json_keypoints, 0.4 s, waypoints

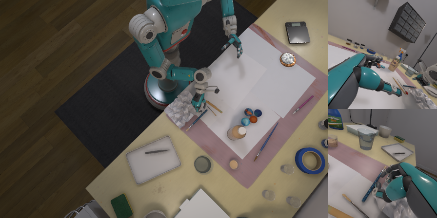R 395 -100 67, 59 10 -80, 18 -98 1, 6, tips 11 20 72, 12 42 73, 5 29 49, -6 26 43, -14 26 39. L 265 154 126, 37 -93 -6, -92 -35 -18, 63, tips 10 8 81, 14 -69 82, 3 -70 83, -8 -70 80, -19 -69 68. Camera 472 -357 970, -20 13 -97, 60 80 -2
{"right": {"points": [324.2, -112.2, 163.2, 392.2, -87.8, 66.5, 396.8, -113.2, 66.8], "thumb": [10.9, 19.7, 72.4], "index": [11.5, 42.3, 73.5], "middle": [4.5, 28.6, 48.8], "ring": [-6.1, 26.1, 43.4], "little": [-13.7, 25.7, 39.4]}, "left": {"points": [221.2, 265.9, 132.6, 226.7, 139.8, 118.0, 303.3, 169.0, 133.2], "thumb": [9.9, 7.6, 81.3], "index": [13.9, -69.4, 82.1], "middle": [2.6, -69.7, 82.7], "ring": [-8.3, -70.2, 80.2], "little": [-18.6, -68.6, 67.6]}}

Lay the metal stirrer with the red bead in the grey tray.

{"right": {"points": [341.7, -59.8, 160.9, 387.6, -44.6, 50.3, 389.0, -70.2, 50.4], "thumb": [11.0, 19.5, 72.5], "index": [11.5, 42.4, 73.5], "middle": [4.5, 28.6, 48.9], "ring": [-6.1, 26.6, 42.6], "little": [-13.5, 25.7, 39.4]}, "left": {"points": [221.1, 266.1, 132.5, 226.5, 140.0, 117.9, 303.2, 169.1, 133.2]}}
